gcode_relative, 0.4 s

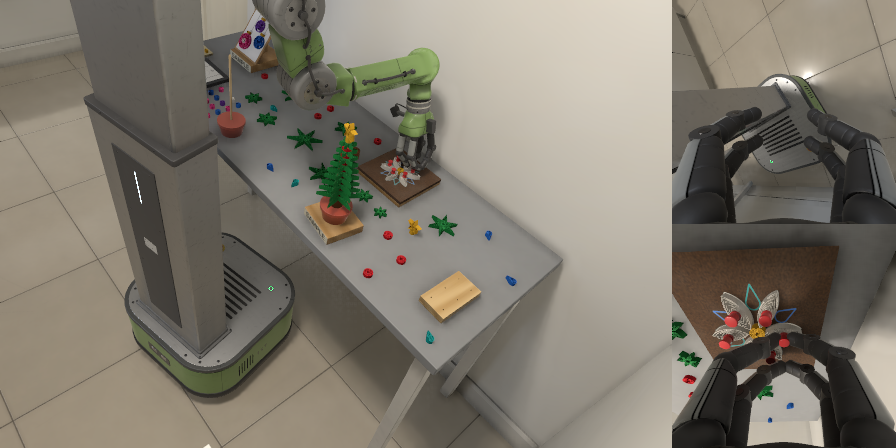R 381 -389 830, -6 -26 -96, 98 -21 0, 4, tips 18 -9 146, 18 11 146, -18 7 145, -18 -4 144. L -30 273 600, -33 -26 -91, 54 74 -41, 50, tips 18 33 147, 18 -33 147, -18 -33 147, -18 33 147. Base. Camera -597 -743 1630, 60 34 -73, 61 -78 13

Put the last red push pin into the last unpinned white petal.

T1 G91 G1 X-0.1 Y0.1 Z2.3 A0.0 B0.0 C0.0 S6.4
T1 M100 (thumb) -0.2 -9.9 3.8
T1 M100 (index) 0.0 12.5 5.0
T1 M100 (middle) 0.0 9.0 4.2
T1 M100 (ring) 0.0 -8.8 3.2
T2 G91 G1 X0.0 Y0.0 Z0.0 A0.0 B0.0 C0.0 S50.2
